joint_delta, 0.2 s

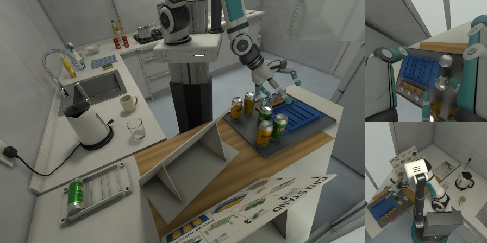R joints -56 27 132 135 26 22, 295 485 224, 9 68 -73, -9 -73 -68, 116, tips 0 -66 146, 113 -37 129, 39 53 147, -39 53 146, -112 -37 130. Torso joints 871. Camera 942 301 637, -69 -28 -67, -26 96 -13

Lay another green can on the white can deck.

R501512498512507486501t500500500i500500500m500500500r500500500l500500500
